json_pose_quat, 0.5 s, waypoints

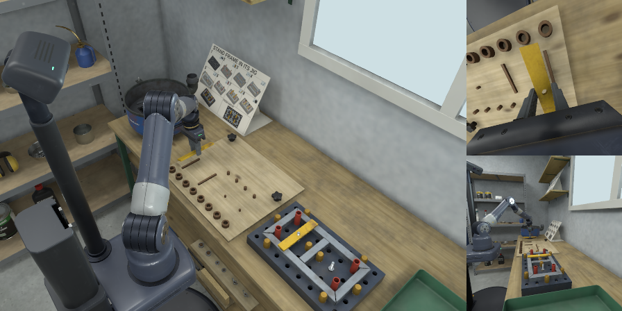R 471 353 88, 0 -14 -99, 0 99 -14, 31. Base. Camera -157 -660 1169, 46 56 -68, 78 -63 1
{"arm": {"position": [0.471, 0.353, 0.088], "rotation": [0.001, 0.000, 0.998, -0.069], "gripper": 0.031}, "base": [0.000, 0.000, 0.000]}

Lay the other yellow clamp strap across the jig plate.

{"arm": {"position": [0.477, 0.241, 0.135], "rotation": [0.001, -0.001, 0.999, -0.043], "gripper": 0.001}}
